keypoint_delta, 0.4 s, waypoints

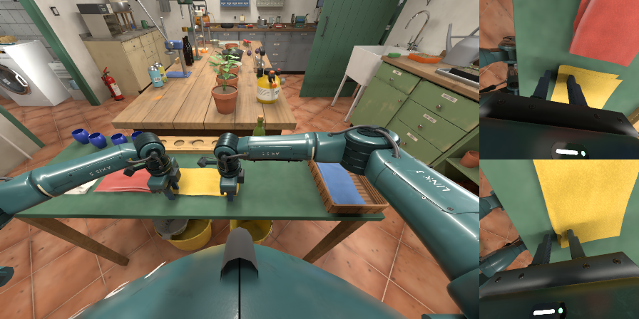R -31 479 313, 0 100 0, 3 0 100, 32. L -233 479 318, 0 100 0, 4 0 100, 32. Base. Head 0 45. Camera 1295, 0 71 71, 100 0 0

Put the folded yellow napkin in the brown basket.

R500505500 L500505500 B500500500 E501499
